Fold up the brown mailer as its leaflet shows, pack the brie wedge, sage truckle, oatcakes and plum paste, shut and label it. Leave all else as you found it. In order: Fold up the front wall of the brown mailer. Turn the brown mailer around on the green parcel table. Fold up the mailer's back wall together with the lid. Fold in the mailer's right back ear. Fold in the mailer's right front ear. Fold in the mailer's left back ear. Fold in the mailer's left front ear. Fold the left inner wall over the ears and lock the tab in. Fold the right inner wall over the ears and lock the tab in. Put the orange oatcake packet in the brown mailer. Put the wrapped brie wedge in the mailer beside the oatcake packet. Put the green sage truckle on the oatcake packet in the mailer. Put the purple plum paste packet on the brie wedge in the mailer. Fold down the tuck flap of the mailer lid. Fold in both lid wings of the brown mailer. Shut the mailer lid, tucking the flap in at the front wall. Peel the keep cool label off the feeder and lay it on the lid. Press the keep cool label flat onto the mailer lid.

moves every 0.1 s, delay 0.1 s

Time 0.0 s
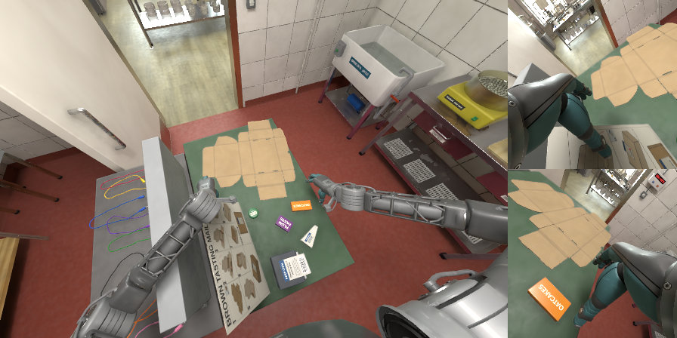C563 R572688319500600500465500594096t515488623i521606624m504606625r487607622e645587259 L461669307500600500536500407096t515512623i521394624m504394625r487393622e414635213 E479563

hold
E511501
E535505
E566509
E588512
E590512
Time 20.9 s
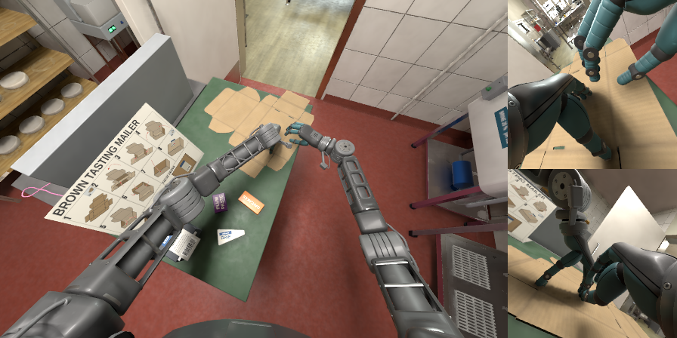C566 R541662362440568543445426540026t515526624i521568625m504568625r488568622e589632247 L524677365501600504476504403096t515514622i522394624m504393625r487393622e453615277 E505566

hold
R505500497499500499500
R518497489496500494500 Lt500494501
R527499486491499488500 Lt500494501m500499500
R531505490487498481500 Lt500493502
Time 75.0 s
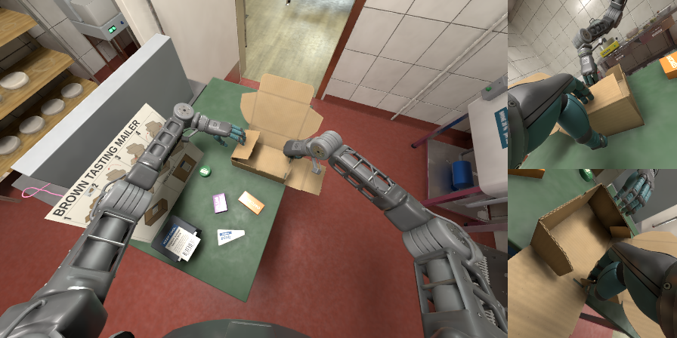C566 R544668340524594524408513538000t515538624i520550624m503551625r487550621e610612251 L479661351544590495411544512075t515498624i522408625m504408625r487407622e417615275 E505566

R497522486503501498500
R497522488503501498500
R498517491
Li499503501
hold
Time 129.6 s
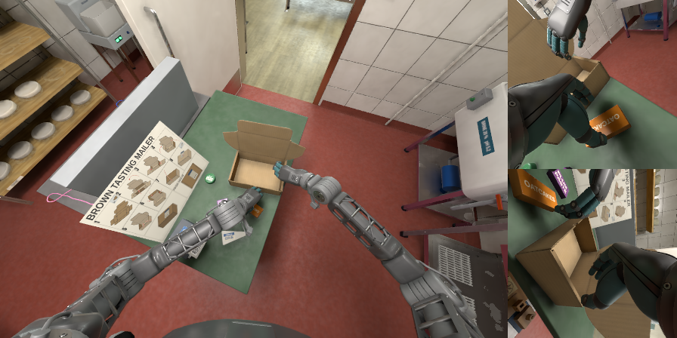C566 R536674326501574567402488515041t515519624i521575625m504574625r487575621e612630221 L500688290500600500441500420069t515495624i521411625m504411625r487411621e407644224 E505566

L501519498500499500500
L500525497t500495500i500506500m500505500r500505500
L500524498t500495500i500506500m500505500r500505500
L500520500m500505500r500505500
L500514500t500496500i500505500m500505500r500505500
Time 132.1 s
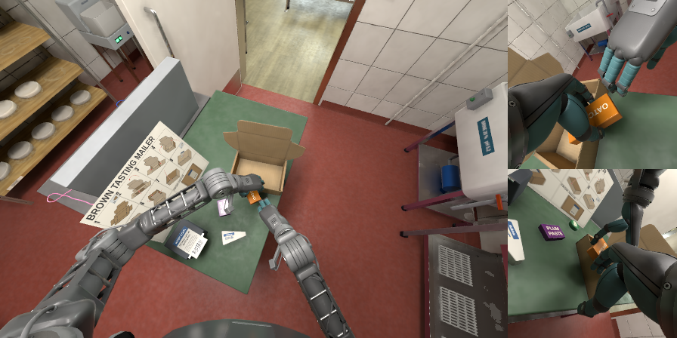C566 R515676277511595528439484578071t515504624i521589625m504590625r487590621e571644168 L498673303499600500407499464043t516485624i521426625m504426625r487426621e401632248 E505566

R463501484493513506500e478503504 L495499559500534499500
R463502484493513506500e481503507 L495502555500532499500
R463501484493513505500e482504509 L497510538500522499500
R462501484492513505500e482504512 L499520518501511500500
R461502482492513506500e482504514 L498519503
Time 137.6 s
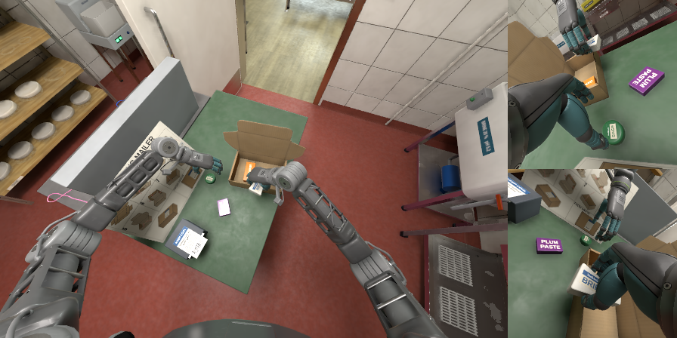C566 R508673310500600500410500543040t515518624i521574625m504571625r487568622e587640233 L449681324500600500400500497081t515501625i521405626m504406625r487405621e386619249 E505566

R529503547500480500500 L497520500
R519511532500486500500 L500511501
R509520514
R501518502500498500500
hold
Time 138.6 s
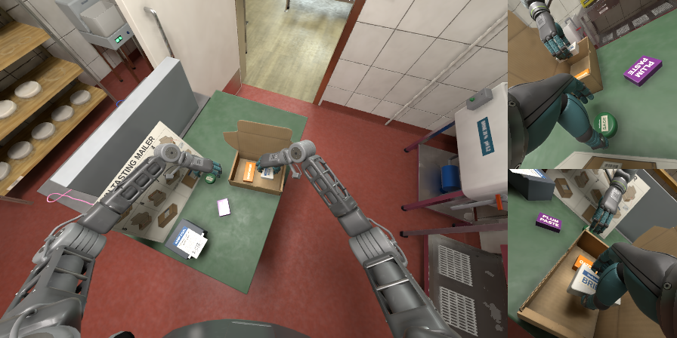C566 R517682327500600500402500521040t515518624i521574625m504571625r487568622e585633247 L447690324500600500400500496076t515499625i521408626m504408625r487408621e387622248 E505566

R500528500 L499524500t500497500i500504500m500505500r500506500
R501528500t501512499 L500519501t500497500m500505500r500505500
R501528500 L500514500t500497500i500504500m500505500r500505500
R500523500 L500507500t500497500i500504500m500505500r500505500
R499516500t500509498i500495499m500497499 Lt500497500m500505500r500505500
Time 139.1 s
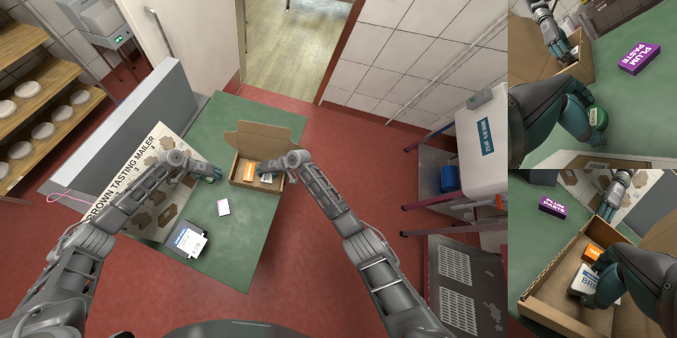C566 R518696327500600499402500521040t515518625i521574625m504571625r487568622e581635246 L447700324500600500400500496065t515495625i521413626m504416625r487416621e391625248 E505566

R500508500t500503500i500498500m500499500r500499500 Lt500497500i500504500m500505500r500505500
R500503500t500499500i500501500m500501500r500501500 Lt500497500i500504500m500505500r500505500
Rt500497500i500504500m500504500r500504500 L500500500t500496500i500504500m500505500r500505500
Rt500496500i500506500m500506500r500506500 Li500505500m500505500r500505500
Rt500492500i500510500m500511500r500515500 Lt500496500i500505500m500505500r500505500
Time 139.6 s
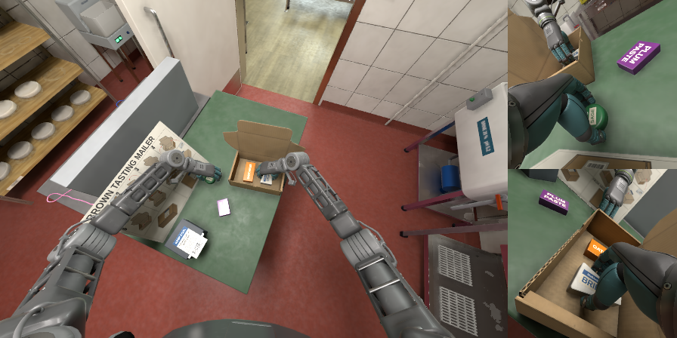C566 R517699327500600500402500521045t515515625i521576625m504573625r487570622e580635246 L447701324500600500400500496053t515490625i521419626m504424625r487424621e391625248 E505566

Ri500510500r500512500 Lt500496500i500505500m500505500r500505500
Rt500498500i500509500r500509500 Lt499500500i500506500m499500500r500505500
Li500506500r500504500
Rt500502500 Li500506500r500504500
Lt500496499i500502499m500502499r500501500
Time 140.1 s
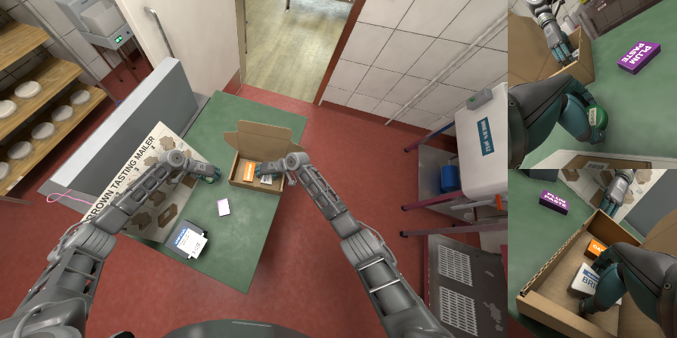C566 R518699327500600500402500521061t515509625i521587625m504583625r487584622e580635246 L447700324500600500400500496049t515490625i521427626m504425626r487432621e391625248 E505566

Rt500502500i501500500m501501501 Lt501490499i500503499m501503499
R499497500t500503500i500499500m500500501 Lt502486499i499505499m501504499
R499480500t500507499i500496500m500498500 Li499507499
R499460500t500511499i500493500m500497499 Lt501487499i499509498m500506499r500501500
R497448498t500498500i500497500m500501500
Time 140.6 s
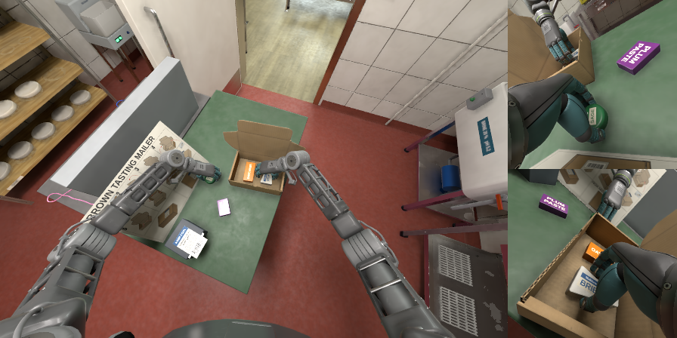C566 R517694327500600500402500521054t515514624i521584625m504582625r487584622e581635246 L447700324500600500400500496046t516488624i521427626m504426625r487432621e391625248 E505566

R492450493500498500500m500502500 L500498500
R479462484500495500500 L500489499i500508499m500505499
R468476476500492500500t500493500i500505500m500504500r501504500 L499477500
R460489471499490500500t500493500i500506500m500506500r501505500 L499462500500501500500
R458497469499489500500 L500452500500502500500
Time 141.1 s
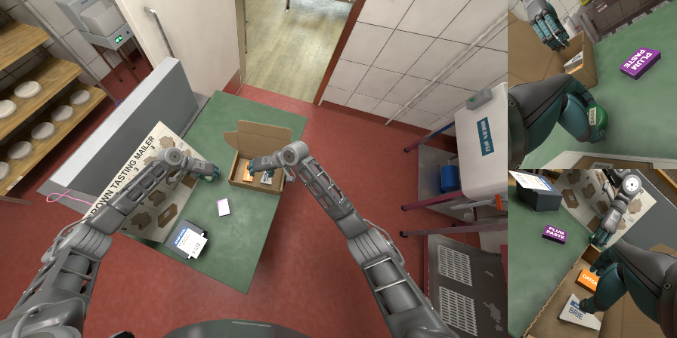C566 R508675319500600500401500513061t515509624i521585625m504585625r488586622e584633247 L447694324500600500400500496046t516488624i521427626m504427625r487433621e389624247 E505566

R457501468500489500500 L507448501500504500500e488483507
R457502468500489501500 L515453502500506500500e496486513
R458503469500489501500 L531469504499507500500
R459503469500489500500 L546486507499507499500
R460504468500489500500 L554497508500507499500
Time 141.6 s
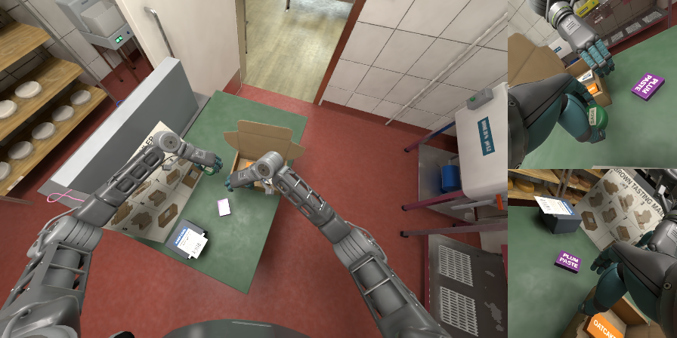C566 R486676303500600500400500493068t515505624i521588625m504589625r488589622e575636246 L456673325500600500400500505046t516488624i521427626m504427625r487433621e387618252 E505566

R459506469500489500500 L555499508500507500500
R462514472500491500500 L553500508500506500500
R468521477500492500500 L554500509500506500500
R482526486 L554502508500506500500
R494524495 L551504508501505500500
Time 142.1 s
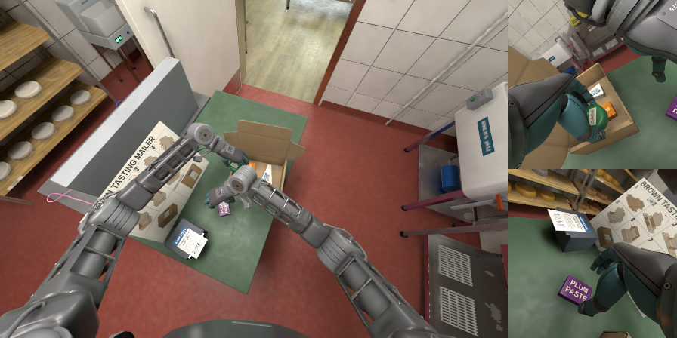C566 R468682289500600500403500477069t515505624i521588625m504589625r488589622e563638246 L483673330500600500401500516046t516488624i521427626m504427625r487433621e406622265 E505566

R501516500 L533512506501503500500
L515519502
L501516500
hold
hold
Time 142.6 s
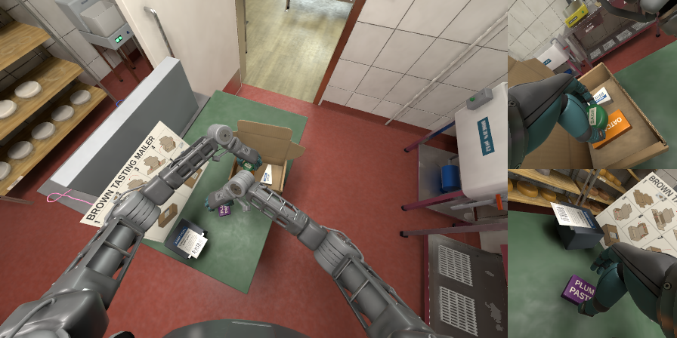C566 R467688288500600500403500477069t515505624i521588625m504589625r488589622e561639244 L495679332500600500402500520046t516488624i521427626m504427625r487433621e419623270 E505566

hold
L500500500
hold
R500500501
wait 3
R500509499t500506500i500494500m500495500r500496500 L500511500
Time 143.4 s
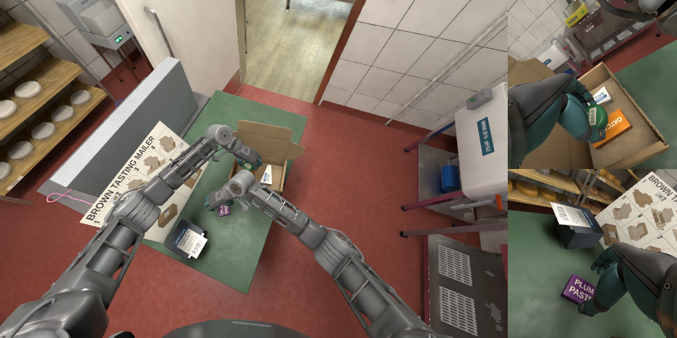C566 R467688289500600500403500477069t515505624i521588625m504589625r488589622e561639244 L495679332500600500402500520046t516488624i521427626m504427625r487433621e419623269 E505566

R500519498 L500523500
R500525497i500494500m500495500r500496500 L500530499
R500524498500499500500t500505500i500495500m500495500r500495500 L500528500
R500519500t500504500i500495500m500495500 L500522501
R500514500t500504500i500495500m500495500r499495500 L500516501t499490499i500506499m500504499
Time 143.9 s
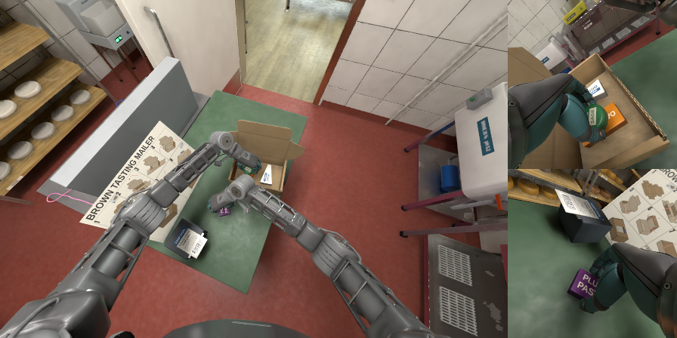C566 R467697288500600500403500476054t515512624i521580625m504582625r488582622e560640243 L495691332500600500402500520046t516488624i521427626m504427625r487433621e422625268 E505566

R500507500t500504500i500495500m500495500r499495500 L500509500t500497500i500502500m500501500
R500503500t500499500i500501500m500495500r500495500 Lt500501500i500499500m500499500r500499500
Rt500501500i500499500m500501500r500494500 L500500500t501503500i500497500m500497500r500496500
Rt500507500i500497500m500501500 Lt500505500i500495500m500495500r500494500
Rt500512499i500494500m500499500r500499499 Lt500511500i500484500m500486500r500484501
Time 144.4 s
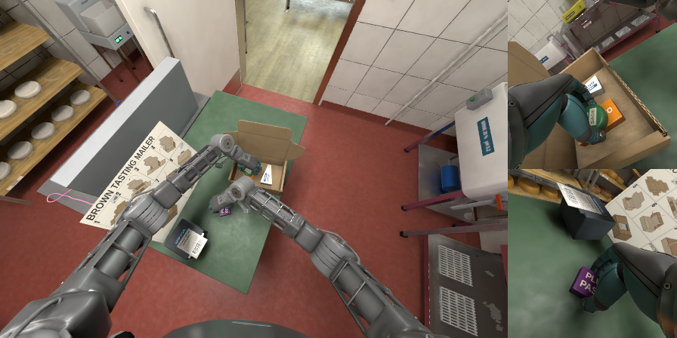C566 R467700288500600500403500476050t515512624i521577625m504578625r487576622e559640243 L495694332500600500402500520051t516490624i521425626m503425626r487431621e424626268 E505566

Rt500513498i500494499m500497499r501497499 Lt500506500i500487500
Rt500513498i500493499m500496499 Lt500501500r500487500
Ri500492498m500496499r500497499 Lt500497500r500492499
Ri500492499
L500496500
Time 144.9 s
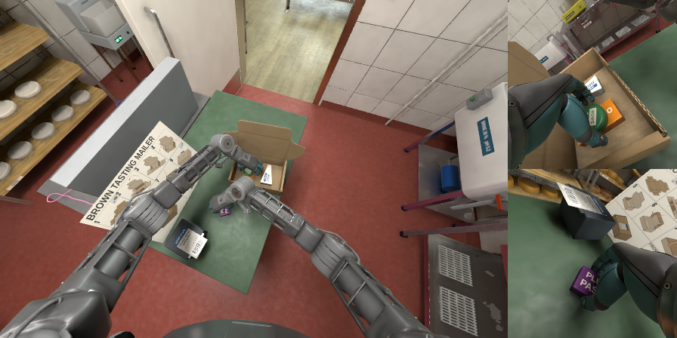C566 R467700288500600500403500476047t516515624i521576625m504577625r487576622e559640243 L495694332500600500402500520069t515496625i521411626m503411626r487412622e424626268 E505566

L500478500e490494504
L497458499
L487450498500497500500
L475455495499493500500
L462468492499489500500
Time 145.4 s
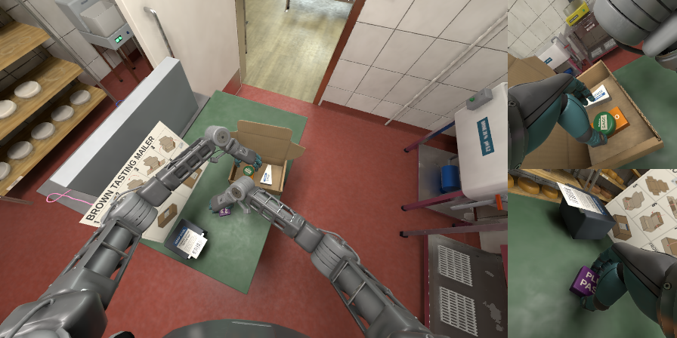C566 R467700288500600500403500476047t516515624i521576625m504576625r487576621e559640242 L492678331500600501402500517069t516495625i521411626m503411626r487411621e417623269 E505566

R500498499 L453478491500486500500
R500489500 L447485489499484500500
R500476500 L448487490499484500500
R500460501500502500500 L457490492500487500500
R501449501500504500500 L470492494500491500500
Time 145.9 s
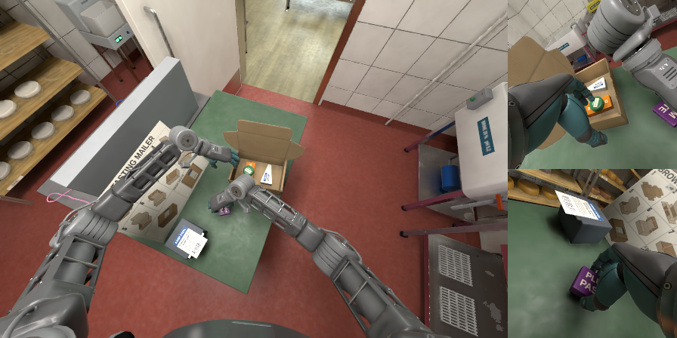C566 R467694288500600500403500476047t516515624i521576625m504576625r487576621e560640243 L468667326500600500400500492069t516495625i521411626m503411626r487411621e394620257 E505566

R507448505500507500500 L485496496
R515454512500510500500
R528471522499511500500e517498502 L500500501
R539487530499510500500e521498500 L500500501500500500500
R545498534500509500500
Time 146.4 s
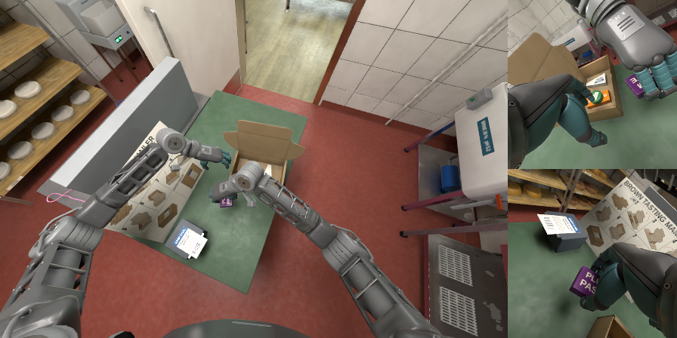C566 R475673294500600500400500491047t516515624i521576625m504576625r487576621e567638245 L462666325500600500401500486069t515495625i521411626m503411626r487411621e387618252 E505566

R545499535500509500500
R545500535500510500500
R545500535500510500500
R545500535500509499500
R545500535500509499500
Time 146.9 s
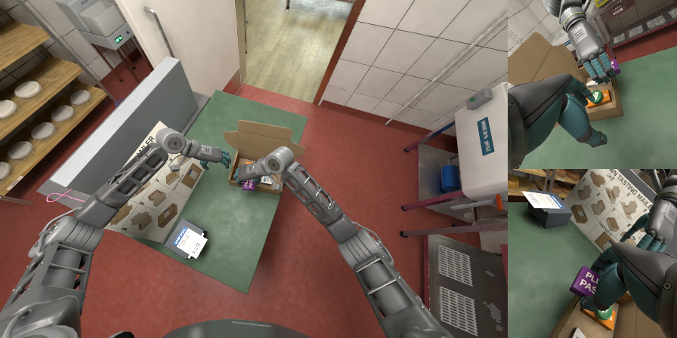C566 R498672312499600500400499508047t516515624i521576625m504576625r487576621e579636246 L462666325500600500401500486069t515495625i521411626m503411626r487411621e387618252 E505566

R545501535501509500500 L500500500
R542504532501509500500
R528513521500506500500
R512519510
R502516502
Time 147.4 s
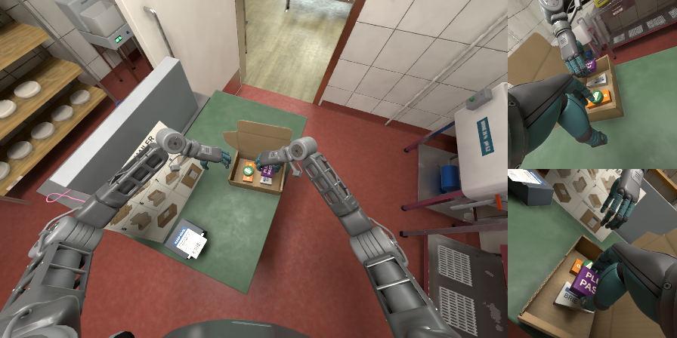C566 R517676327500600500402500521047t516515624i521576625m504576625r487576621e585632248 L462666325500600500401500486069t515495625i521411626m503411626r487411621e387618252 E505566

hold
hold
hold
R500511499
R501522500
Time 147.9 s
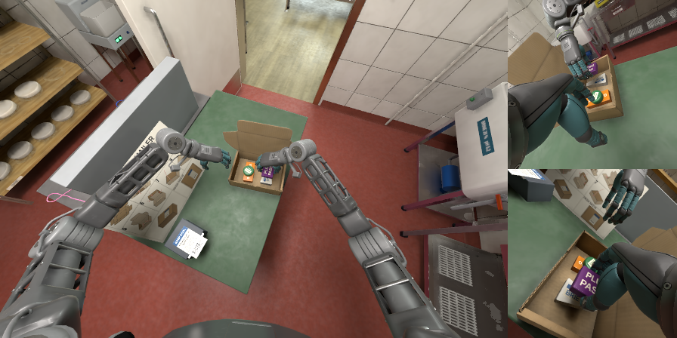C566 R517679327500600500402500521047t516515624i521576625m504576625r487576621e585633247 L462666325500600500401500486069t515495625i521411626m503411626r487411621e387618252 E505566

R500529500
R500527500t499512499r501498500
R500522500
R500516500t499509499i499494499m500498500r500499500
R500508500t500503500i500498500m500499500r500499500
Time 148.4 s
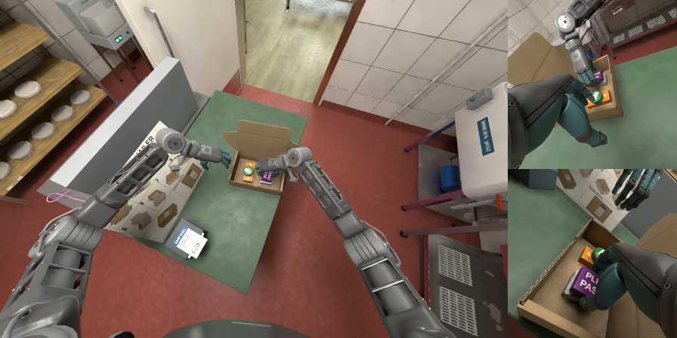C566 R518692327500600500402500521047t515515625i521576625m504576625r488576622e582635246 L462666325500600500401500486069t515495625i521411626m503411626r487411621e387618252 E505566

R500503500t501499500i500501500m500501500r500501500
Rt501497500i500504500m500503500r500503500
Rt500496500i500505500m500505500r500505500
Rt500492500i500509500m500508500r500509500
Rt500495500i500507500m500507500r500508500
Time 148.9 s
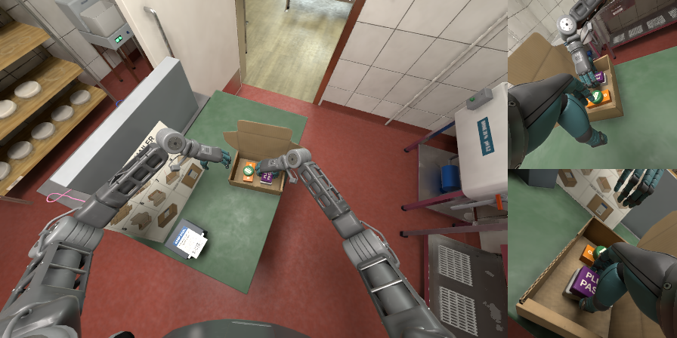C566 R517693327500600500402500521055t515510625i521581625m504581625r487580622e581635246 L462666325500600500401500486069t515495625i521411626m503411626r487411621e387618252 E505566

Rt500498500
hold
hold
R500497500 L502499501499498499500
R500479500 L508494506497492499500
R500459500500501500500 L515488512496485498500
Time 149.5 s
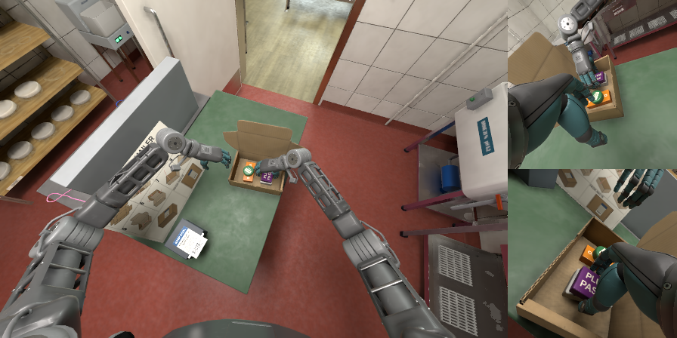C566 R517692327500600500402500521065t515507625i521586625m504586625r487587622e582635246 L462665325500600499401500484069t516495625i521411626m503411626r487411621e387618252 E505566

R502447500501505501500 L519483516495481497500
R502447498501511502500 L518483515494480497500
R503448495502519504500 L515483515494480497500
R503448494503527505500t500506500i500494500m500494500r500494500 L512483516494480497500t500495500i500504500m501506500r500506500
R504448493503532506500t500512500i500488500m500488500r500488500 L508481518495480497500t499489500i500510500m501512500r500512500e505495510
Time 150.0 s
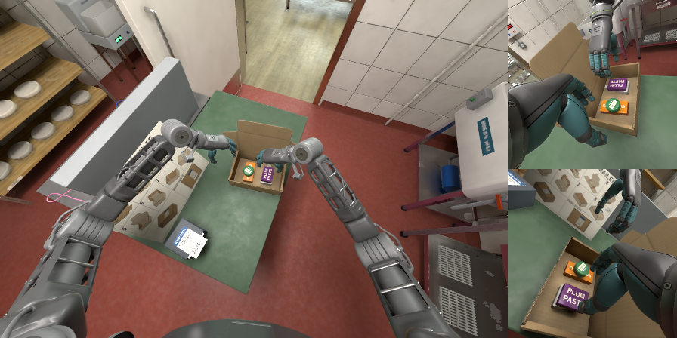C566 R518666326496600503408495540064t515507625i521586625m504586625r487587622e589634244 L471657333507599491412502452068t516495625i521411626m503412626r487411621e392619256 E505566

R503448494503534507500t500512500i500488500m500488500r500488500 L503480518495480497500t499489500m500512500r500512500e504494509
R501449501504535508500t500510500i500489500m500489500r500489500e491510489 L498480519495480497500t500490500i500510500m500511500r500511500
R498451508504535507500t500504500i500495500m500495500r500495500 L496480519494481497500t500492500m500506500r500505500
R493454517504535507500t500503500i500496500m500496500r500496500 L495480521494481497500t500497500i500506500m500504500r500504500
R490456524504535507500t500504500 L495481522494480497500t500497500i500504500
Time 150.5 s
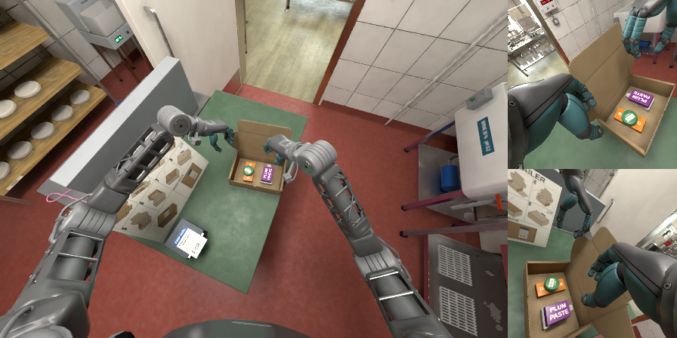C566 R519640327490599513448483584035t515521625i521571625m504571625r487571622e588638237 L471647342516598485434500425039t515480625i521425626m504427626r487426621e394617261 E505566

R488459529504535507500t500504499i500497500r500499500e472489532 L497487523494480498500t500497499i500504499m500502499
R487462531503534506500t500501500i500499500e483475542 L501492523495480497500t501492498i499506498m500503499
R488470537504531505500t500501500e490466546 L506498525495480497500t500499500i499500500m500500499
R489481538503526505500i500501500e492465541 L508502525495481497500i500498500m500499500
R492498533502516503500e499472529 L507505521495485498500
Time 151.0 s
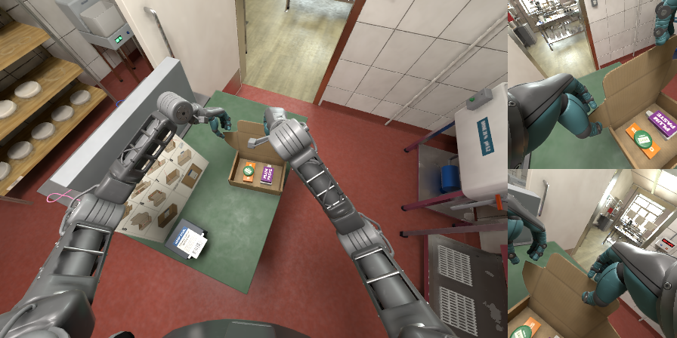C566 R513622343491596526505475597030t515524625i521568625m504569625r487570622e576630254 L472643354527595483464494407031t515476624i521430625m504430625r487428621e400616266 E505566

R496508524e504481517 L506503516497489499500
R499510513e506491506 L503502508498493499500
hold
hold
L500500500
